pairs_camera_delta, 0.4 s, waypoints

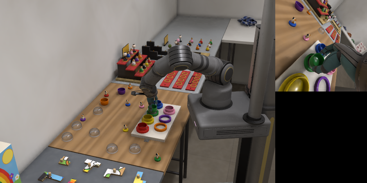R 79 81 1721, 7 89 46, 32 -45 83, 41, tips 13 11 104, 18 66 105, 3 65 105. Base. Camera 936, -3 -88 -46

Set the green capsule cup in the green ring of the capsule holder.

position x=-2 y=+10 z=+8 rotation rx=+0.0 ry=-0.1 rz=+0.2 grip=-15 thumb thumb_x=+2 thumb_y=+14 thumb_z=-2 index index_x=+0 index_y=-9 index_z=-1 middle middle_x=+0 middle_y=-6 middle_z=-1 | base forward=+0 left=+0 turn_left=+0.0
